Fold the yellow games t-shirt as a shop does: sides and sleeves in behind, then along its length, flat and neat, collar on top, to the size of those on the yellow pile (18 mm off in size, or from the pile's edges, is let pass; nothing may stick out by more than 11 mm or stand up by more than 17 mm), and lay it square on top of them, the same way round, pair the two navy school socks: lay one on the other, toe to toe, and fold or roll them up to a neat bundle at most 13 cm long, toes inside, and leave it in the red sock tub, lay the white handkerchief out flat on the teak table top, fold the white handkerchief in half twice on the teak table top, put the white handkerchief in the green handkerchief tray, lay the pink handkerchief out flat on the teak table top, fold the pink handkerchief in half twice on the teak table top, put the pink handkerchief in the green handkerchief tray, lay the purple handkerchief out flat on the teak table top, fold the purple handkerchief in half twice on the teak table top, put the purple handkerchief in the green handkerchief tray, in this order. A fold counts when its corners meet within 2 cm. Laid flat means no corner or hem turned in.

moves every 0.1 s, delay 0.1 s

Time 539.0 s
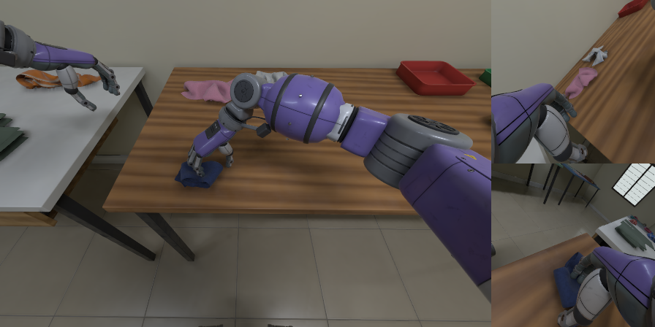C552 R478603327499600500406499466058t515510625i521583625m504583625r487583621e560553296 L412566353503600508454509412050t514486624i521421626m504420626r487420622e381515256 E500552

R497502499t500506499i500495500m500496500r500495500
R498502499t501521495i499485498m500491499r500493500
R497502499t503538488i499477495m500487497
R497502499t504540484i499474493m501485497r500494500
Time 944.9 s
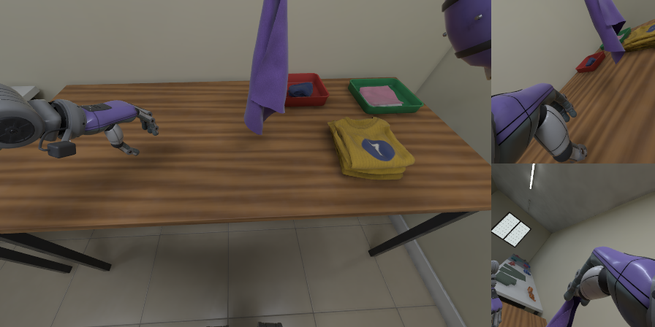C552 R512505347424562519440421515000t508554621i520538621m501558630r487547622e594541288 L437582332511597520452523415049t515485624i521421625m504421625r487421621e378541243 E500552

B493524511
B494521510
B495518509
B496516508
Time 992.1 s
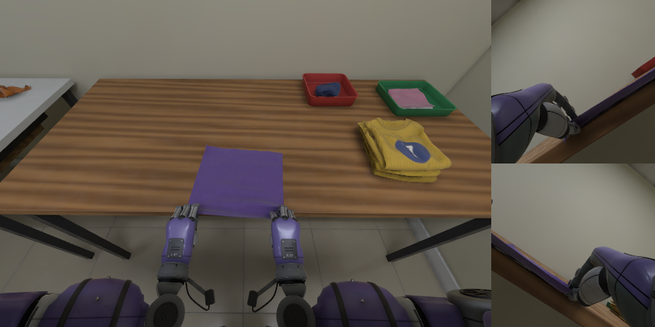C552 R519624302500561579500421561000t510545623i521548625m501554627r487547622e591590244 L464625303500561579499579439000t517452624i521432624m504445627r487444621e397581245 E500552

R501500499 Lt500487495i500503500m500511496
Lt499490496i500502499m500510496r500501500
L500500500t498492497i500501500
Lt498491496i500502499
Lt498490496m502510496r500501500
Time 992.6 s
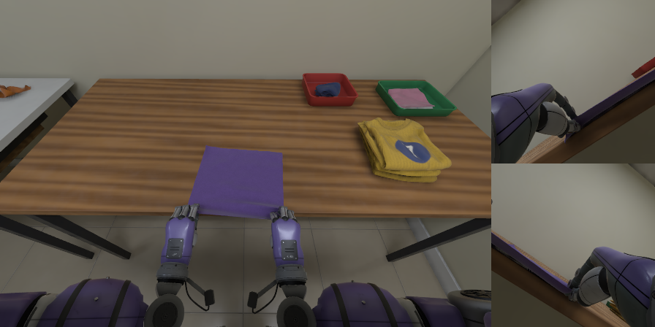C552 R519624301500562579501421562000t510545623i521548625m501554627r487547622e591590244 L464625303500561579499579439000t518449623i521433625m502447627r487446621e397581245 E500552

Lt499489495i500503499
Lt499488495i500504500
Lt499487494i500504499m501510495r500501500
Lt498486494i499505499
Lt498485494i499506499m501511495r500502499
Lt499484493
Lt499483492i500507498
Lt499482491i500508497m501512494
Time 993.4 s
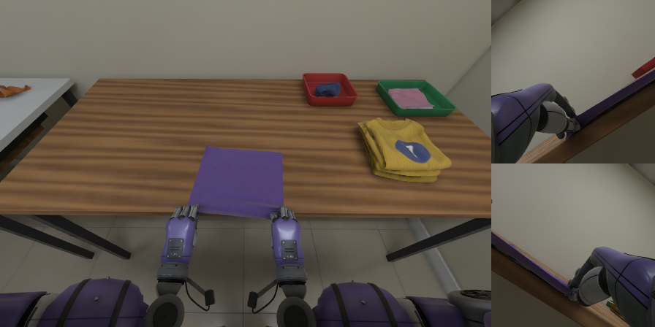C552 R519624301500562579501421562000t510545623i521548625m501554627r487547622e591590244 L465625303500561579499579439000t518448623i521433625m503448628r487448620e397581245 E500552

R500500500 Lt499481491
R500499500 L500499500t500480490i500509497
R499497500 L501497499499500500500t500479490i500510498m503512494
R499495500499500499500 L501495499498500499500t500479489i500511497m504512494r501501500
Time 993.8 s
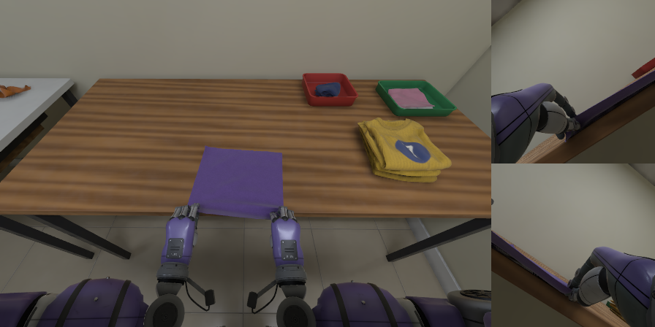C552 R519624301500562579501421562000t510545623i521548625m501554627r487547622e591590244 L465624303500561579499579439000t519447623i521433624m501449627r487449620e397581245 E500552

R499492501497500499500 L501492501496500499500t500478488i499512497
R500488502494500500500t511541474 L501488503493500500500t500477488m502511494
R500485504492500500500 L500485505491500500500t499476487i499513496m500511494r500501500
R500484505490500500500 L500483506490500500500t499476487i500515496
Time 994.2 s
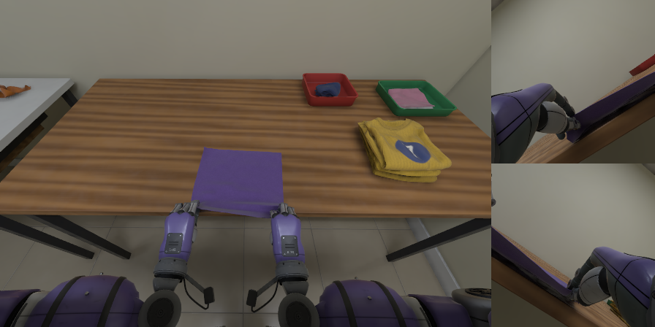C552 R519620302500567575500425567000t510546623i521547625m501554627r487547622e592590244 L465620303500567574500574433000t520446622i520432625m504454625r488450620e395579245 E500552

R500484507488501500500 L500482508489501500500t499476486i500516495
R501483510486501500500e503492514 L500482512486501500500t500476486i500517495r500499500
R501482514484501500500e503490519 L500482516483501500500t500476485
R502483516483501501500m505482490e501490520 L501483518483501501500t500475485i500519495
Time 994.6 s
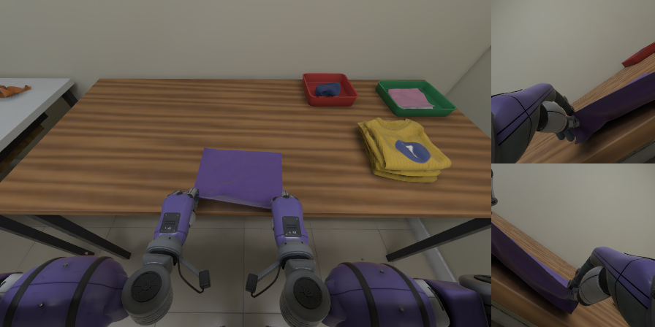C552 R519613305501579561501439579000t510546623i521547625m501554627r487547622e594587248 L465613307501580560499560420000t520443621i521430625m505460621r488450620e391573248 E500552

R501483518482501501500 L502483521482502501500t500475484i500519494m500502498r500501500
R501486518482500500500 L502486522482502500500t500474484i499520494r500502499e499479524
R501488518482500500500 L501488522483501500500t500474483i499521493m500503498
R502491518483501500500 L501491521484501501500t499474482i498522493r500499500
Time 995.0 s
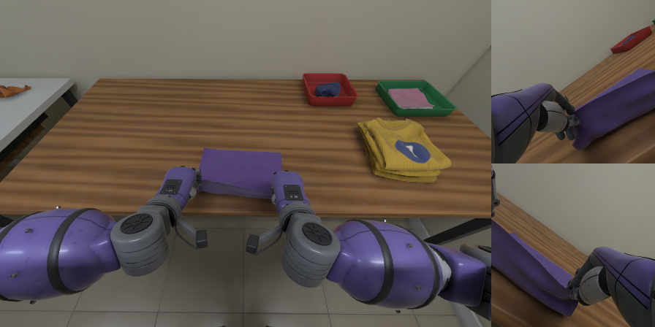C552 R519607312501592538502462592000t510547623i522548625m502554627r487547622e593583257 L466607315501593538496538408000t522441621i522430625m506458622r488451620e390565257 E500552

R502493518485501501500 L502493521484502501500t499473482r500500501
R501494519485501501500 L502493522484502501500t499472481i499523492m500504497r500501500
R501495520485501500500 L502494523485502501500t500472480i499524492r500501500
R502495520485501500500e493488521 L501496524485502501500t500471480m500504498r500498501
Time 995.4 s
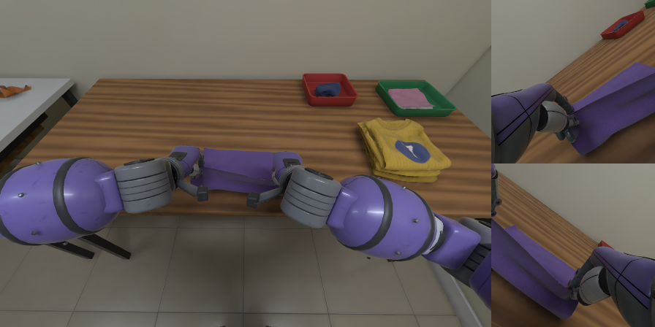C552 R520605319501599516504484599000t510548623i522548625m502554627r487547622e590579266 L467604323500599516493516401000t521440620i521429625m505461620r488451620e392559266 E500552

R502497519485500501500 L501497524485501501500t500471479i499526491
R502498519486500501500 L502497523486501501500e513489521
R502500519488501501500 L502500522488501500500e513490519
R502502519490501501500 L501502522490501500500r500500499
